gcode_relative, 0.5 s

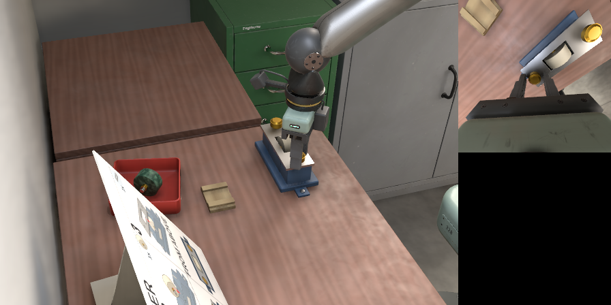R 431 -144 70, 0 0 -100, -59 -80 0, 35. Camera 807 679 774, -22 -76 -61, -96 28 0

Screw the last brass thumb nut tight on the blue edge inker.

G91 G1 X-0.4 Y0.1 Z0.1 A0.0 B0.0 C-6.6 S0.2
